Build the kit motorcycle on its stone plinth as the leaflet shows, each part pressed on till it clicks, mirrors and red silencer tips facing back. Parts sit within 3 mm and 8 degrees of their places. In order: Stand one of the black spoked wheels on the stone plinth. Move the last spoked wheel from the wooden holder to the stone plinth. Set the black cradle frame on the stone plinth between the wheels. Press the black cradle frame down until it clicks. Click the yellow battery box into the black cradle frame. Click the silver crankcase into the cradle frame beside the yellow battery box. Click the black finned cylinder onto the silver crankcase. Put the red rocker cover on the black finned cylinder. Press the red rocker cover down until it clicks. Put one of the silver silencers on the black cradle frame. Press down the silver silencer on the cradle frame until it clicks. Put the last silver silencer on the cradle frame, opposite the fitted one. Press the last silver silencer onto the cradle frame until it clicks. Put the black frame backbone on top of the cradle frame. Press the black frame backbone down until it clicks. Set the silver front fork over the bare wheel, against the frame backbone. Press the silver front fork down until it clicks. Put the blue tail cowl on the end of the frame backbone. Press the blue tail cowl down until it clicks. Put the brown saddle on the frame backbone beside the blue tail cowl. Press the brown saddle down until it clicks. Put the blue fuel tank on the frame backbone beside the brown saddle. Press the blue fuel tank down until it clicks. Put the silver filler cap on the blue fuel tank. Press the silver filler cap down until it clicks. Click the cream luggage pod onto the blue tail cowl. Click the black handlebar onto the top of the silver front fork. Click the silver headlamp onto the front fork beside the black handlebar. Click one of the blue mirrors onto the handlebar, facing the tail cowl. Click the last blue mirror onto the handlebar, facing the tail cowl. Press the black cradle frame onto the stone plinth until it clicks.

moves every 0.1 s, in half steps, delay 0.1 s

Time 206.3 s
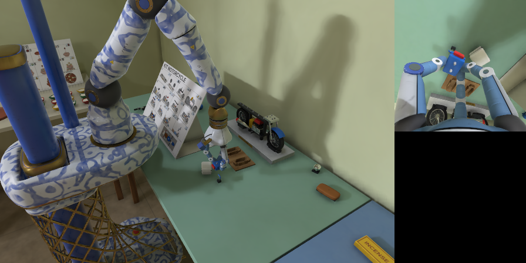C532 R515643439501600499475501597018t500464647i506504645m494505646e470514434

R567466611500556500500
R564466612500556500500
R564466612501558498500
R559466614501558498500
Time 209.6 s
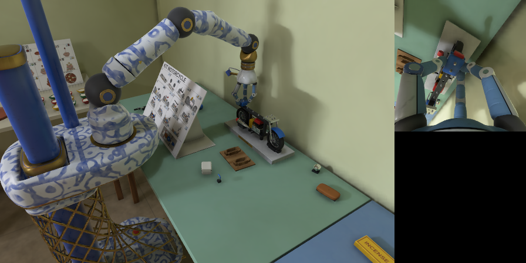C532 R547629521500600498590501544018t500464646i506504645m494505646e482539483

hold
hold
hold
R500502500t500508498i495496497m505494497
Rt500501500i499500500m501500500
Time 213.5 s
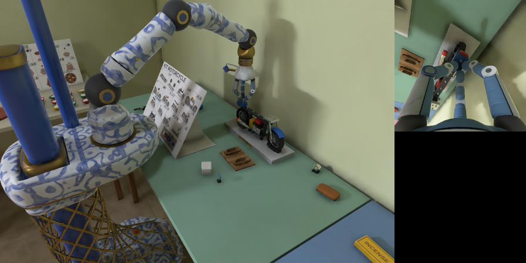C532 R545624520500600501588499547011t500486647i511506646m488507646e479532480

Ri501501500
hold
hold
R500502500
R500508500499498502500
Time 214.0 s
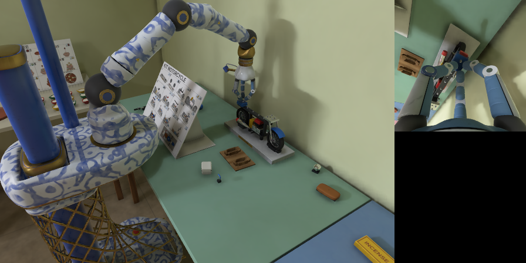C532 R545624520500600501588499547012t500486647i512507646m488507647e479532480

R500514500
R500516500
R497516501
R497516501
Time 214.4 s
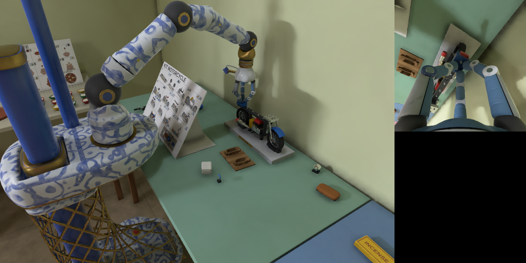C532 R545626520499600501588500548012t500486647i512507646m489507646e480534480

R499518502
R499520502m498500501
R499520502499500502500
Rt500499501
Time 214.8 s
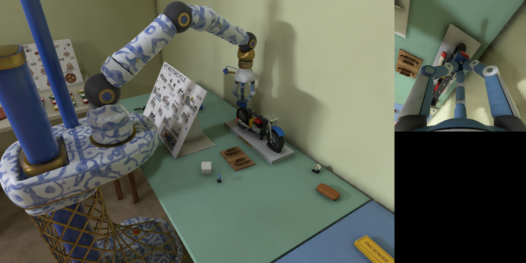C532 R545627520500600501588500548012t500487646i512507646m489507646e480534481

Ri500500501
hold
Rt500498501
Rm497499502
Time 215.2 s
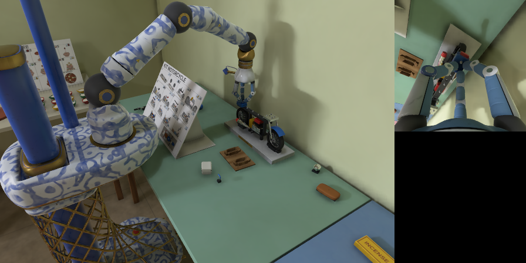C532 R544627520500600500588500548011t500487646i512507646m489507646e480534481

hold
Rt500498502i500500501
R498520499
R498522499
R498524499m496500502
Ri501500500
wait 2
Rt500497502m496499503
R500524500
Rm495499503
Rt500497501
hold
R500518500t500497501m494500503
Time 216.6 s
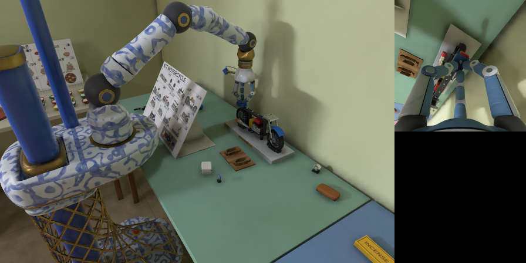C532 R544627520500600500588500548012t500486647i513507647m489506646e480534481

R498510499
R498502499i500501500
R498496499
R500488500m494501503
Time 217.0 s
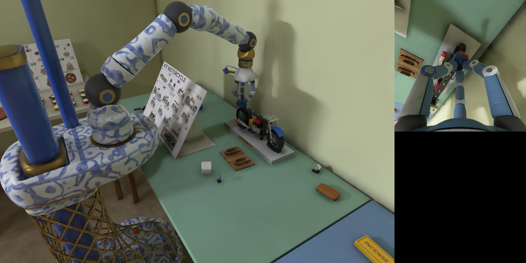C532 R544626520500600500588500548014t500484648i513507647m487506648e480534481

R501482498t500502499m495501502
R500486500m498501500
Rm503501498
Rm505500498
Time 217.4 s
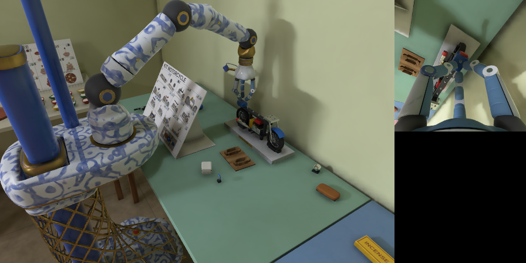C532 R544624520499600500588500548016t500485647i513507647m483507649e480533480

Rm504500498
hold
R503496493
R506490483
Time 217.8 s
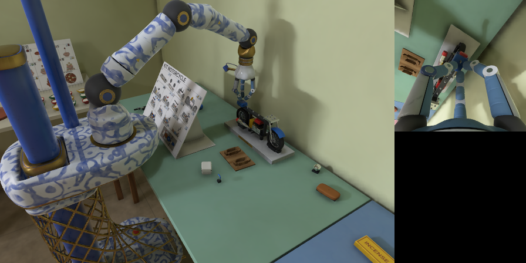C532 R544624520499600500588501548013t500485647i513507647m487507647e480533480

R518484458500498500500
R531478430500496500500
R544478401500494500500
R553478383500494500500
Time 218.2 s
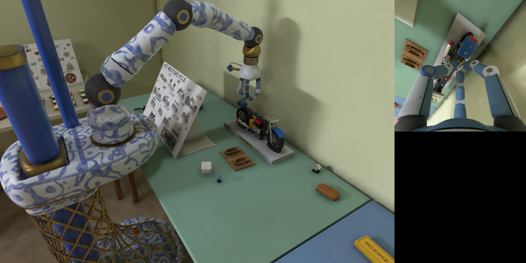C532 R551619506499600501587500550013t500485647i513507647m488507647e481531473

R554480380500494500500
R549480391500494500500
R536486415500494500500
R524492445
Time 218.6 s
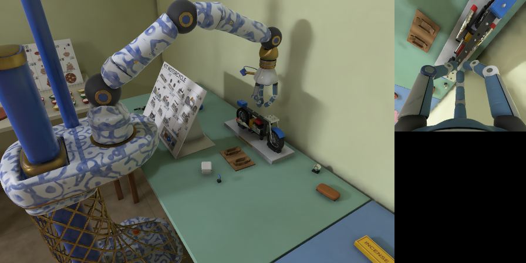C532 R561615484499600501584500554013t500485647i513507647m488507647e486531462

R511496472
R504498491498500499500
hold
hold
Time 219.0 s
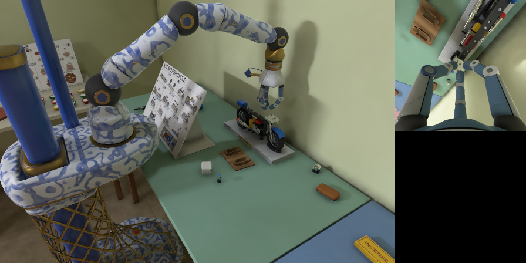C532 R562615480500600501584500554013t500485647i513507647m488507647e486532461

hold
R500500500
B501498500
B504488500
B507473500
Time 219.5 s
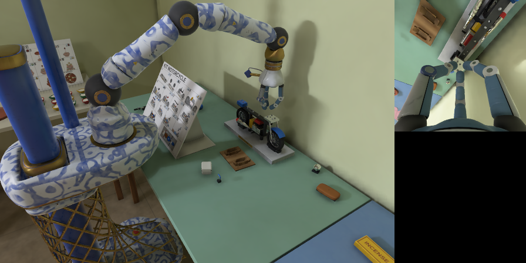C532 R563615480500600500584500554013t500485647i513507647m488507647e487532461

B511459501
B513450501
B515446500
B514446500
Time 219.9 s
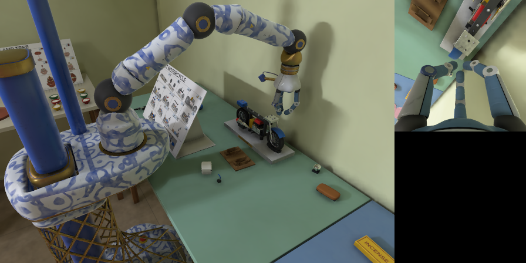C532 R578615465500600500584500554013t500485647i513507647m488507647e502532445

B513452500
B510463501
B506478500
hold
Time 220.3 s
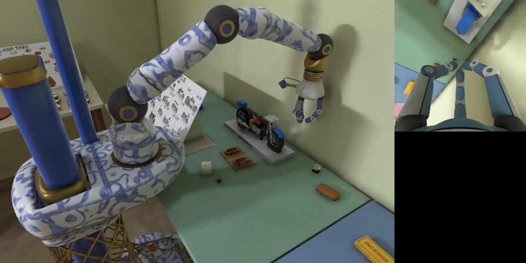C532 R589615453500600501584500555013t500485647i513507647m488507647e513532434

hold
hold
hold
hold
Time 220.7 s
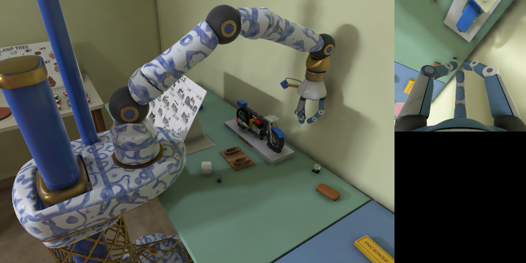C532 R589615453500600501584500554013t500485647i513507647m488507647e513532433

hold
R504508491
R509518480
R516532461500498500500
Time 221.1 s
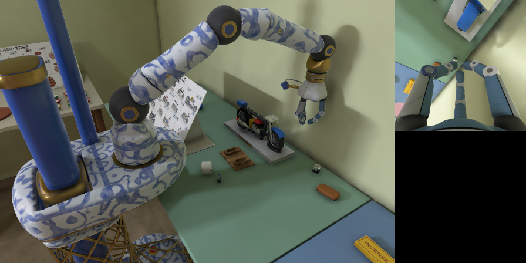C532 R590616452500600501584500554013t500485647i513507647m488507647e514532433

R524546445500496500500
R532564427500496500500
R537572416501496498500
R537576411501494498500
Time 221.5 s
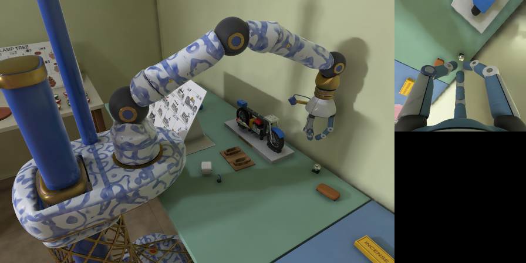C532 R596629437499600501582500557013t500485647i513507647m488507647e520541426

R537576411
R537576416498496499500
R534574423498496499500
R527562438499496497500
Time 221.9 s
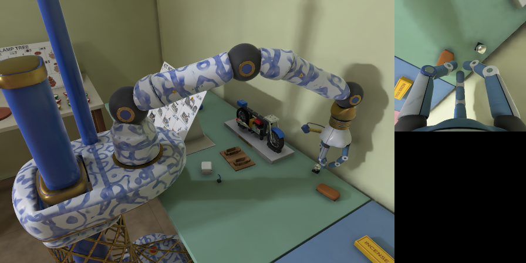C532 R604645420499600501580500560013t500485647i513507647m488507647e527557418

R519550456
R512532475501498498500
R505520489
R502508496
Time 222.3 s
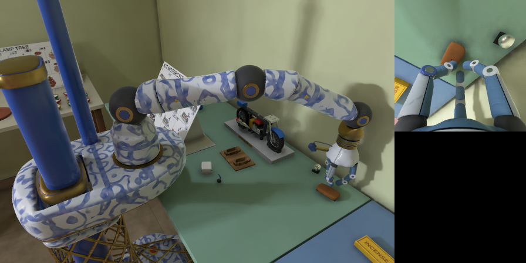C532 R607653413500600501579499561013t500485647i513507647m488507647e529566414

hold
hold
Rt500495498i502501500m497502500
Rt500492500
Rt500491501i502501500m498501500
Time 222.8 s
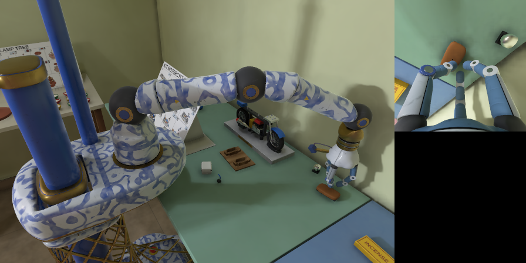C532 R607653413500600501579499561018t500482646i514508646m486508647e529566414

Rt500488502
Rt500488501
Rt500489501
Rt500489501
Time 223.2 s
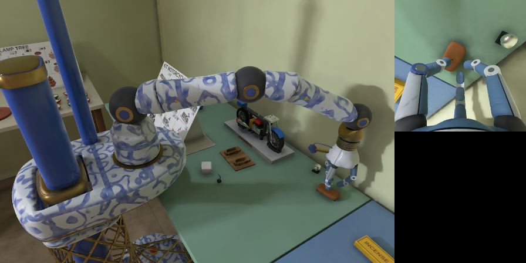C532 R607653413500600501579499561028t500468648i515509647m485508647e529566414

Rt500488500
Rt500489500
Rt500489499
Rt500489499
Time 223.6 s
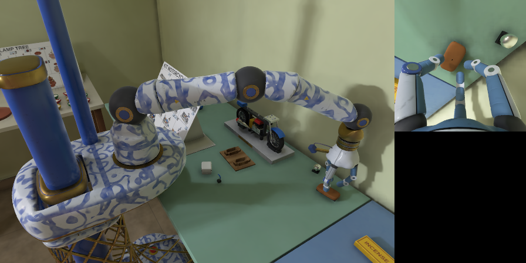C532 R607653413500600501579499561037t500454648i515509647m485508647e529566414

Rt500491499
hold
hold
hold
hold
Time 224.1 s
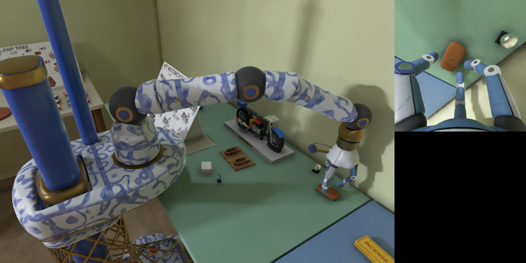C532 R607653413500600501579499561043t500446647i515509647m485508647e529566414

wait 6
R502508501
R501516503
R501526503498500499500
R500530500
R500524500
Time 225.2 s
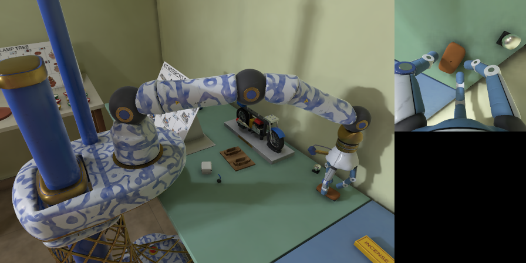C532 R607656413500600501579499561043t500446647i515509647m485508647e530568415

R500514500
hold
R500502500
hold
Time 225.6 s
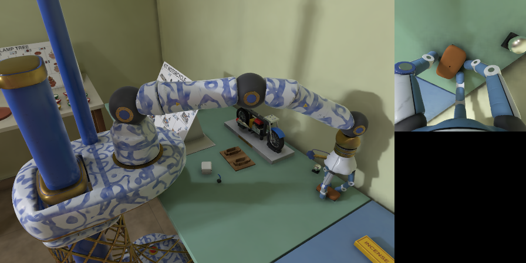C532 R607660413500600500579499561043t500446647i515509647m485508647e530571415

hold
Rt500505500i496497500m504498500
hold
Rt500505500i496497500m504497500
Rt500505500i495498500m505497500
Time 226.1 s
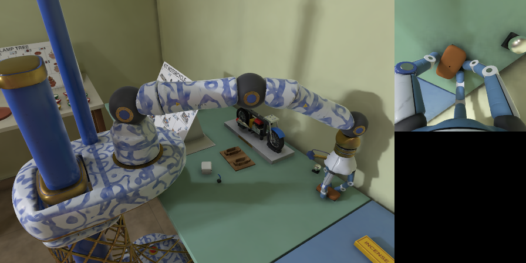C532 R607660413501600500579499561036t500450647i512506647m488507647e530571415

Rt500505500i495498500
Rt500505500i495498500m505497500
Rt500501500i498499499m502499499
Rt500506499i493495495m508495495
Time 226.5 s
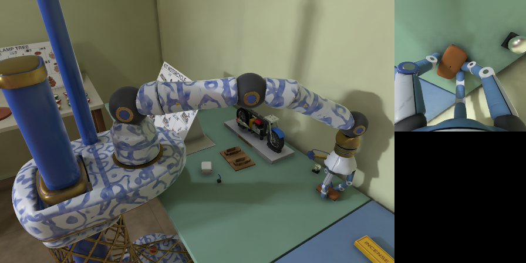C532 R607660413501600500579499561029t500452647i508506648m491505648e530571415

Rt500512498i488492491m513492491
Rt500516497i486490490m515490489
hold
hold
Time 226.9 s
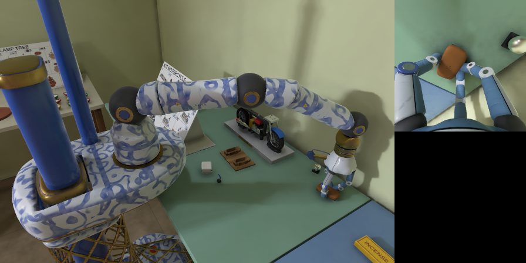C532 R607660413501600500579499561025t500453647i506504645m494504645e530571415

Rt500515497m513490491
hold
hold
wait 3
R497490505i488490492
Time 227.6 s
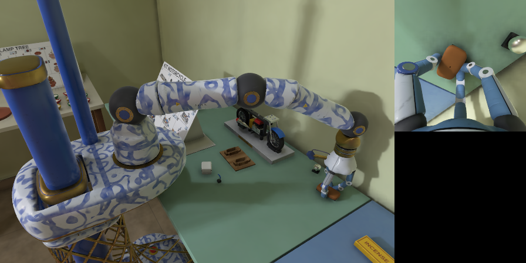C532 R607660413501600500579499561025t500454646i506504645m494504646e530571415

R495478511
R489456528500502500500m512489491
R483436545500504500500
R476418564500506500500
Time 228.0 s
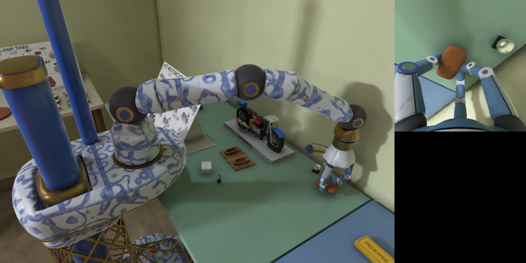C532 R606654417501600500580499560025t500453646i506504646m494504646e529565416

R472406578499506502500
R471398586499506502500
R469398585499506502500i490490492
R472408578499506502500
